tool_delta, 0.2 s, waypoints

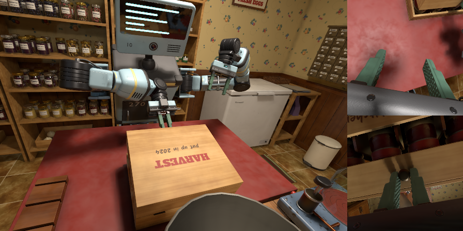R 11 332 539, 29 47 -83, 95 0 33, 17. L 222 218 731, -20 88 -43, -98 -18 7, 60. Base. Camera 468, 5 45 89, 99 -11 0

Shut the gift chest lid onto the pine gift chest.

R505500500500501500483 L500500500 B500500500
